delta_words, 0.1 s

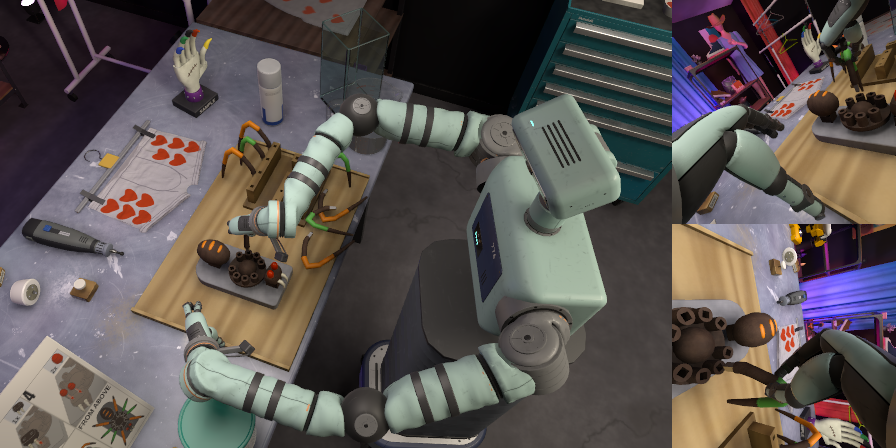R -164 1045 664, 1 88 48, -100 0 2, 2, tips 13 30 105, 13 51 105, 5 37 55. L -221 1047 426, 7 92 40, 60 28 -75, 81, tips 13 10 103, 18 -89 104, 3 -90 105. Base. Camera 2173, 4 83 55, 100 -5 0

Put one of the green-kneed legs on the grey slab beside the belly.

R right 1 down 2 tipaway 0 close 2t501507498i501494498m500500500 L away 1 B500500500
